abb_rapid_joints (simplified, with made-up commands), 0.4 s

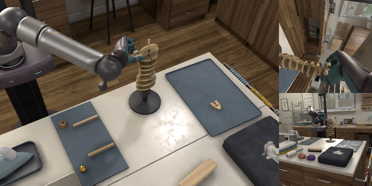R joints -12 48 28 57 -132 -94 9, 470 428 1197, -6 88 -48, -100 -3 6, 24, tips 14 21 124, 14 76 125, 6 44 63, -10 43 56, -22 42 51. Torso joints 714. Base. Camera 1212 6 1950, -57 33 -75, 49 87 1
MoveAbsJ [-12.2,47.6,28.2,56.5,-132.3,-93.6,8.8], v10, fine, tool0;
g_MoveTo 23.8;
Set_thumb [13.9,21.4,124.4];
Set_index [14.4,75.9,125.4];
Set_middle [6.5,44.5,63.3];
Set_ring [-9.8,42.7,56.4];
Set_little [-22.3,41.7,50.7];
Set_torso [714.1];
Set_base [0.0,0.0,0.0];

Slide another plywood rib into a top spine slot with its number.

MoveAbsJ [-12.1,47.7,28.2,56.5,-132.3,-93.7,8.8], v10, fine, tool0;
g_MoveTo 31.9;
Set_thumb [15.0,13.7,124.4];
Set_index [15.4,78.9,125.4];
Set_middle [6.5,43.7,73.4];
Set_ring [-9.7,40.3,62.2];
Set_little [-21.3,39.7,55.7];
Set_base [0.0,0.2,0.0];
